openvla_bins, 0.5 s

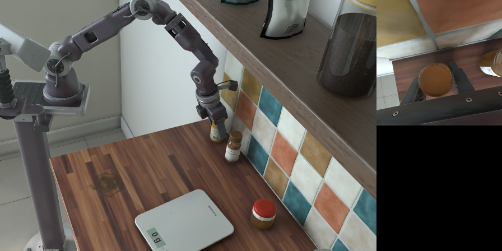R 99 15 1406, 23 63 74, 44 61 -66, 41. Camera 952, 8 -76 -65

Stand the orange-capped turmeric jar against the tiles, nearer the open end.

127 126 126 128 128 128 177
